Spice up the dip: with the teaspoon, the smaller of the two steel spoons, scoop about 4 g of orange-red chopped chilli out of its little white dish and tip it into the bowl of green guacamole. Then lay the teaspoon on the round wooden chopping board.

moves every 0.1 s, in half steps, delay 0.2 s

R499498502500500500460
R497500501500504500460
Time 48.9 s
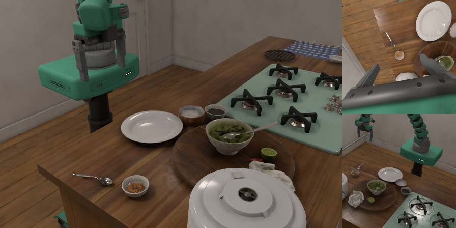C529 R453573426500600500561500579110e437490482

R496500499500508500460
R492504497500516500460
R489508498502526501470
R487510498502532501500
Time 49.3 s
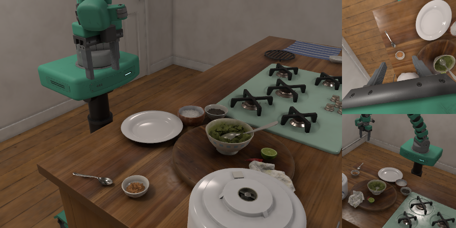C529 R452573426499600501565500576055e436490482

R485512497502536501500
R483510496502536501500
R486510496502536501500
R487510498502536501500
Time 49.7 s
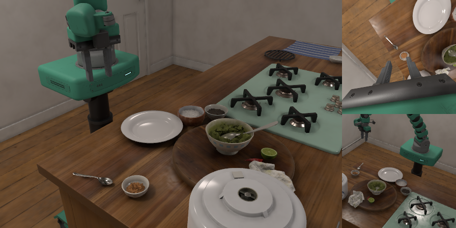C529 R449576425499600502582500557040e435492480

R487510498502536501500
R487510498502536501500
R488510497502534501500
R488508497502534501500
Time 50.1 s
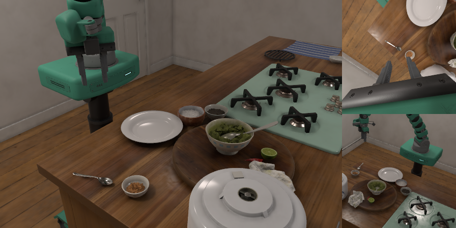C529 R446579424499600504595500532040e434493478

R489506498500536500500
R488506499501536498500
R487508498503536499500
R489508498503536499500
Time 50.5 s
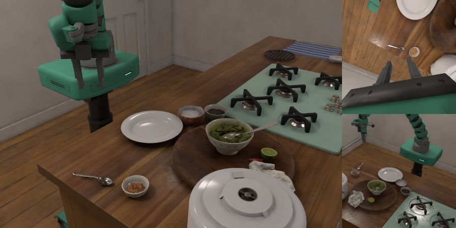C529 R444582423500600505600500505040e432495476

R491506499502536501500
R488506499502536501500
R491506499501536498500
R491506499501536498500
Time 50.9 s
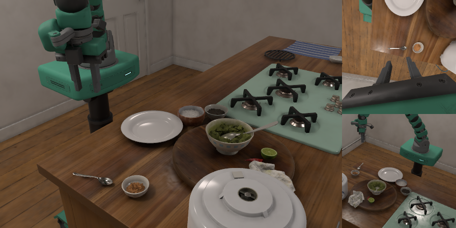C529 R442584423501600506597500477040e430496475

R491506499503534499500
R492506497503534499500
R491504499501536498500
R493504500501536498500
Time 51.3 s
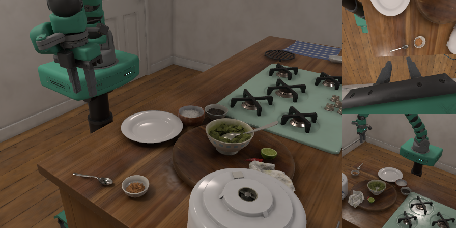C529 R440586422504600507587500451040e428497474

R493504500501536498500
R494504498501536498500
R494502498501536498500
R495502497501536498500
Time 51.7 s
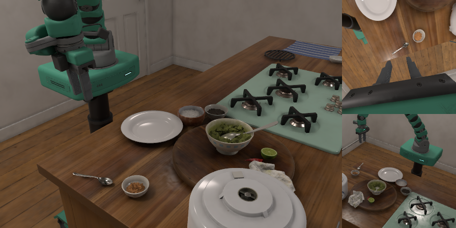C529 R439587422507600507570500429040e426498473

R495504497501536498500
R493502496501534498500
R495502497501534498500
R496502499501536498500
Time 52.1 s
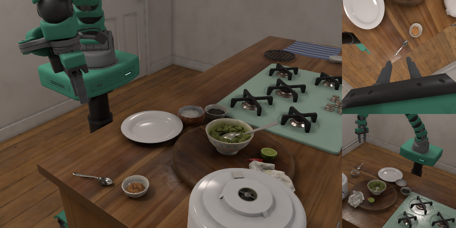C529 R437589422510599505547500412040e424498473

R496502499499536497500
R496500499499536497500
R496500499501536498500
R497502498501536498500
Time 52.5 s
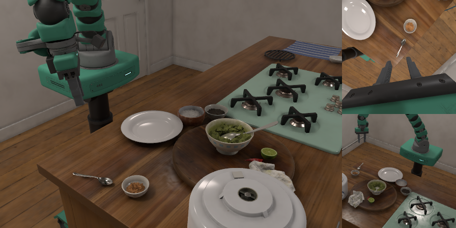C529 R437590421512599502522500402040e422498474

R497502498501536498500
R497500501499536497500
R497500501499534497500
R498500499499534497500
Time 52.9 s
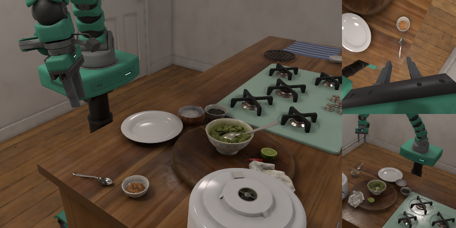C529 R436590420514599499493500400040e421498475

R498500496500534500500
R498498499500526500500
R497500501499518497500
hold
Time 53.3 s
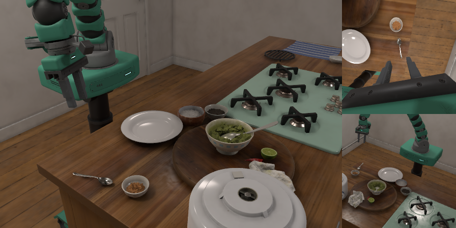C529 R436591420514599495468500405040e421497477

R499498502500502500500
hold
hold
hold
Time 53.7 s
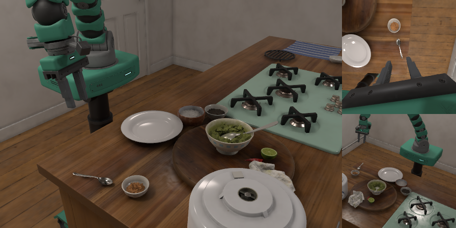C529 R435591420515599494462500408040e421497477

hold
hold
R499496502
hold
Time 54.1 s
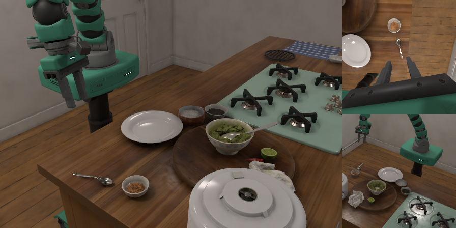C529 R435591420515599494462500407040e421497477

R499496502
hold
hold
hold
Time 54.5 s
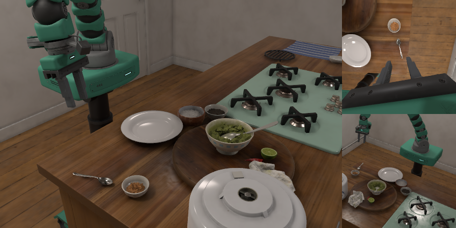C529 R435591420515599494462500407040e421497478

R499504502
R499512502e504516501
R500522500e506528502
R500532500e504536501
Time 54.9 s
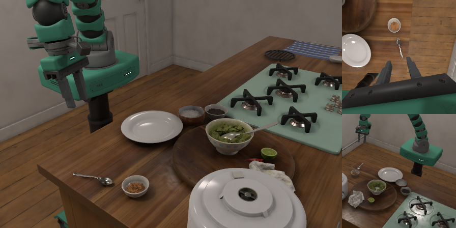C529 R435591420515599494462500407040e421497478

R500538500e499540497
R499546502e499546497
R499548502e499546497
R500542500e499542497
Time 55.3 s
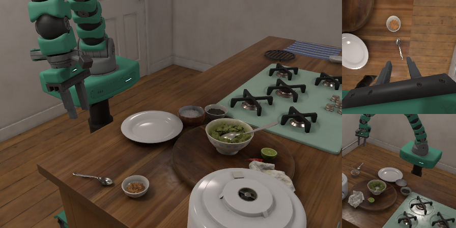C529 R435600420515599494462500407040e422504477

R500532500e500538500
R500536500e500542500
R497540501e500544500
R499542502e501544498
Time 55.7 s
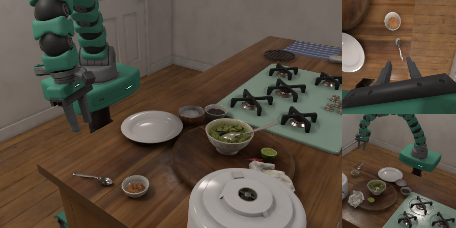C529 R435610420515599494462500407040e422514477

R500540500e501542498
R500536500e498540499
R500536500e498540499
R499538502e501542498
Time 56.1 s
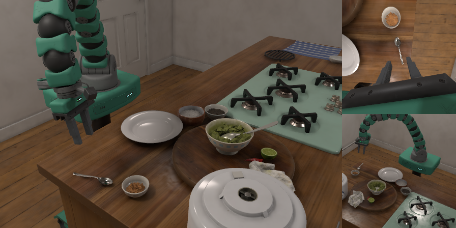C529 R435620420514599494462500407040e422524477

R499542502e501542498
R499536502e500540500
R500536500e500540500
R500538500e500542500
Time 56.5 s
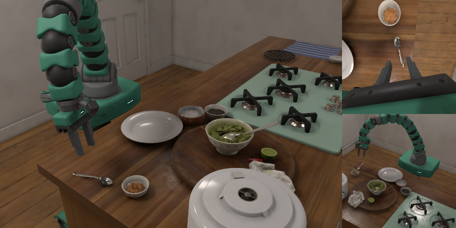C529 R435629420515599494462500407040e422533477

R498538499e500542500
R499538502e500542500
R499538502e500542500
R500538500e500542500
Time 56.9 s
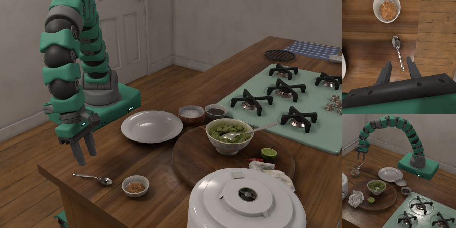C529 R435638420514599494462500407040e422542477

R500536500e500540500
R499528502e499536502
R499516502e499524502
R499506502
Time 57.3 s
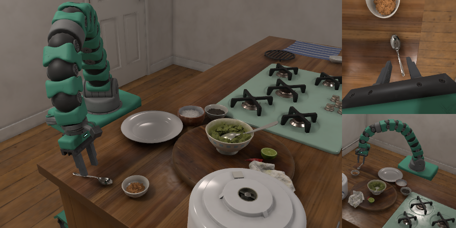C529 R435646420515599494462500407040e422551477

hold
hold
hold
R498508499500500500482
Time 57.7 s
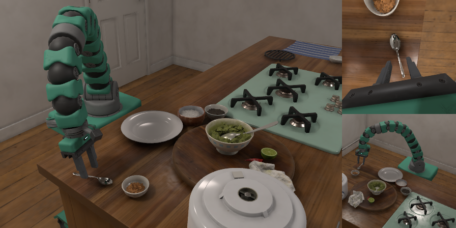C529 R435648420515599494462500407040e422554478

R497516501
R497522501
R497522501
R498518499
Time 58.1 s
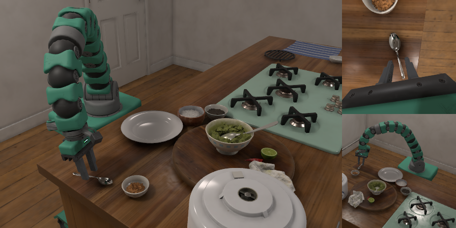C529 R435651420515599494462500407022e421555477

R498510499
R500504500
R500504500502500501478
hold
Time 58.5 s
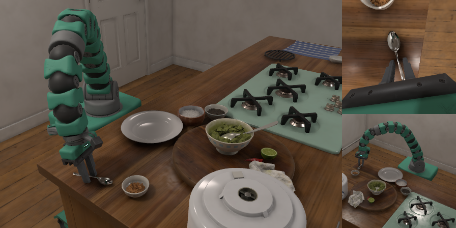C529 R435654420515599494462500407022e421557476

hold
hold
hold
hold
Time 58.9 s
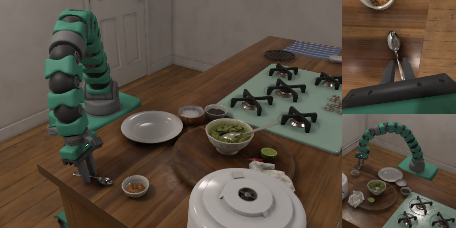C529 R435654420514599495462500407022e422557476

hold
hold
hold
hold
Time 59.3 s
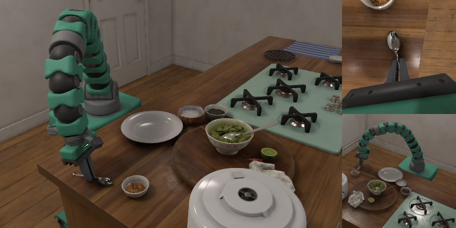C529 R435654420514599495462500407005e422557476

R500494500
R501480498
R506456494497500501500
R515438488494500506500
R529430481488498514500
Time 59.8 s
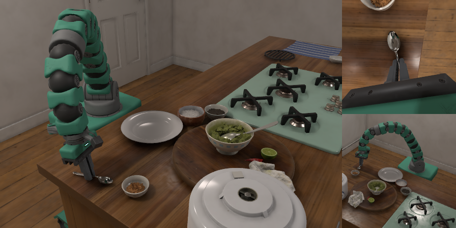C529 R435652420514599495462500407005e422556476

R543430471484496521500
R556440463480494523500
R563458460477494523500
R564472458477494523500
